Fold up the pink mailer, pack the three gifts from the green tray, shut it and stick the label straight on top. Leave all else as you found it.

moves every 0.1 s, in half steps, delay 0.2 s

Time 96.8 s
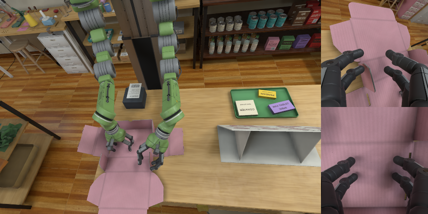C556 R421702327500598482400500501070t518457646i518543646m482543647r482457647e404648412 L460682300449568448414460533040t518528647i518472647m482472647r482528647e490652408

hold
hold
R499548506497498500500 L494512475483516517500t500499500i500502500m500502500r500498500
L490522458465532534500t500495499i500508498m500508498r500492498
R500548507496500501500m500501502 L487542470466536538500t500498500i500502500m500502500r500498500
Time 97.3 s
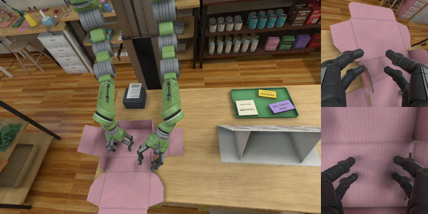C556 R421702327500598481400500501070t518457646i518543646m482543647r482457647e404648413 L459683297439559447421457543039t518527647i518473647m482473647r482527647e491652407

R500548507496500501500 L481550497475534534500t500495499i500507499m500507499r500494499
R497548507494498499500 L484532523486522522500t500501501i500498501m500498501r500502501
R497548507494498499500 L496504539492510510500
R497548507494500499500 L499490540492510503500
R499548506494500499500 L498494533493514500500t500501500
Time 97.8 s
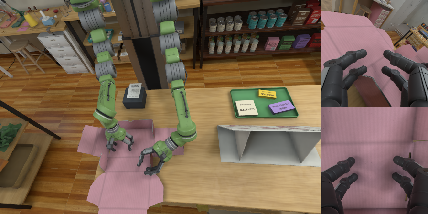C556 R421702327500597477400500501070t518457646i518543646m482543646r482457647e404651416 L455687301419536454442453566033t518525647i518476647m482472647r482524646e497656404

R499548506496500501500 L499500527493516500500m500503499
R499548506496500501500 L501502526494516502500t500502500i500497500m500502499r500503500
R499550506494500499500 L501504526494514502500
R499550506494500499500r500493501 L500506524496512501500t500502500i500497500m500503499r500503500
R498550504496500501500m500500502 L499506523498510501500t500504500i500496500m500502499r500504500
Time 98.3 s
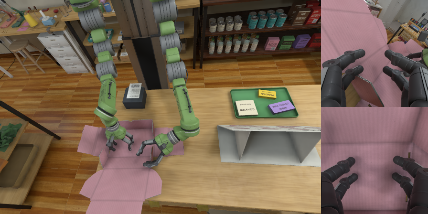C556 R421702328500596473400500501070t518457646i518543646m482543646r482457647e404654418 L455683307413531461451460577038t518527647i518473647m482469647r482527647e498658407

R498550504496500501500 L498508521498510501500t500503500i500498500r500503500
R498550504494500499500 L498508521498510501500t500505500i500495500m500500499r500505500
R498548504494500499500 L498508521498510501500t500502500i500497500m500502499r500503500
R498548504494500499500 L498510521498510501500t500505500i500495500m500499499r500505500
L499510523498510501500t500502500i500497500m500501499r500503500
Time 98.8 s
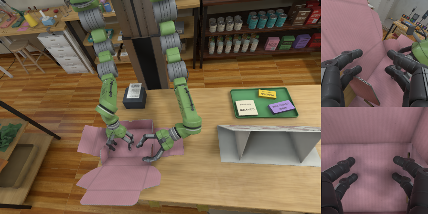C556 R421702328499595468400500501070t518457646i518543646m482543646r482457646e404656421 L455681313410529467458465584048t518532647i518468647m482465647r482532647e499659409

R500550503497500500500 L499510523498510501500t500505500i500494500m500498499r500505500
R500550503494500499500r500493502 L499512523498508501500t500502500i500497500m500501500r500503500
R500548503494500499500 L499512523498508501500t500506500i500494500m500498500r500506500
R498550504494500499500 L500512522497510500500t500503500i500497500m500501500r500503500
L500514522498510501500t500506500i500494500m500497500r500506500
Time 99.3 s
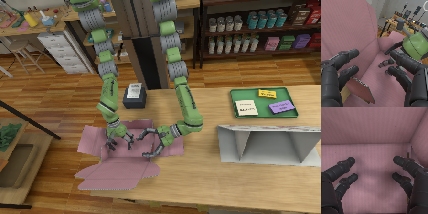C556 R421702328499593463400500501070t518457646i518543646m482544646r482458646e403659424 L455680319407527473466471589058t518537647i518463647m482459646r482537647e500661411

R498550501497500500500 L500514522498510501500t500503500i500497500m500501500r500503500
R498550501497500500500m500499502r500492502 L500514522498510501500t500506500i500494500m500497501r500506500
R498550501494500499500 L500516522498510501500t500503500i500497500m500500501r500503500
R498550501494500499500 L500516522498510501500t500506500i500494500m500497501r500506500
R498550501496500501500 L501516519500510500500t500503500i500497500r500503500
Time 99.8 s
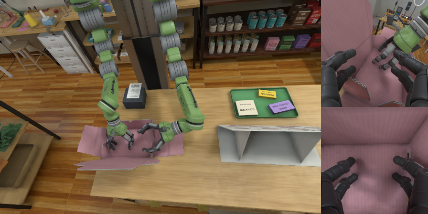C556 R421701328500591458400500501070t518457646i518543646m482544646r482457646e403661426 L456680326405525480475477594072t518544647i518456647m482452646r482544647e500663413

R498550501497500500500 L501516519500508500500t500505500i500494500m500496500r500506500
R498550501497500500500 L501518519500506500500
R500550500496500501500 L500522517492506499500
R500550500496500501500 L500524514485506496500m500501500
R499550498497500500500r500491501 L500526514481508497500m500502500
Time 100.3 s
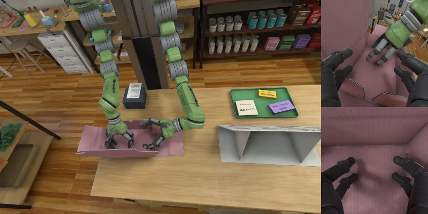C556 R421701329499589454400500501070t518457646i518543646m482544646r482458647e403663429 L456682332404524485481484597084t518550647i518450647m482446646r482550647e501665416

R499550498497500500500 L501526512482506498500t500498500i500502500m500503500r500497500
L498520504490504500500i500503500m500506501
L498514497499502498500t500496500i500504500r500495500
Rm500499502 L497512492i500505500m500506501r500496500
L497514492502500499500i500505500m500508500r500495500
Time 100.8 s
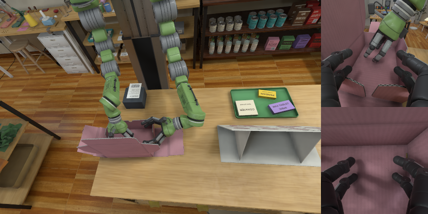C556 R421701329499587451400500501070t518457646i518543646m482543646r482457646e402665431 L456684335404524486485500599080t518548647i518452647m482447646r482548647e500668418

L497514492i500505500m500511500r500495500
Rm500498503r500491502 L497514492t500496500i500505500m500512500r500495500
L496514491503500500500t500492500i500505500r500495500
Lt500491500i500505500m500507500r500495500
L495514493502500499500t500496500i500505500r500495500
